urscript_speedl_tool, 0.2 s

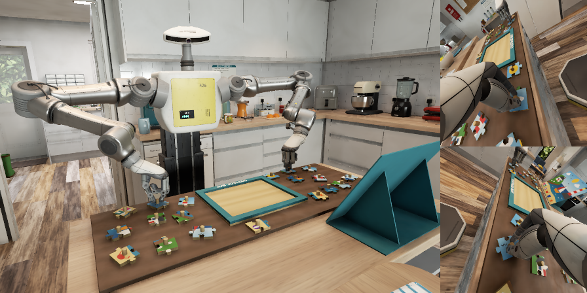R -221 373 807, 0 100 0, 98 0 18, 0, tips 17 39 135, 17 64 135, 7 47 80, -11 43 71. L 295 372 1103, 0 100 0, 69 0 72, 0, tips 17 -40 135, 17 -65 136, 6 -47 80, -11 -44 71. Base. Camera 412, -1 24 97, 100 3 0

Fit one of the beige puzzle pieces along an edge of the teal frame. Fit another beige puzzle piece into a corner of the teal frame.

speedl(in_tool([0.000, 0.001, -0.012, 0.00, 0.00, 0.00]), a=5) # right
rq_move(254) # right
set_thumb([0.005, 0.010, -0.002]) # right
set_index([0.004, -0.006, 0.002]) # right
set_middle([0.000, 0.001, -0.007]) # right
set_ring([0.000, -0.004, -0.006]) # right
speedl(in_tool([-0.001, 0.001, -0.012, 0.00, 0.00, 0.00]), a=5) # left
rq_move(255) # left
set_thumb([0.005, -0.011, -0.005]) # left
set_index([0.004, 0.020, -0.008]) # left
set_middle([0.000, 0.000, -0.015]) # left
set_ring([0.000, 0.000, -0.010]) # left
set_base([0.000, 0.000, 0.00])
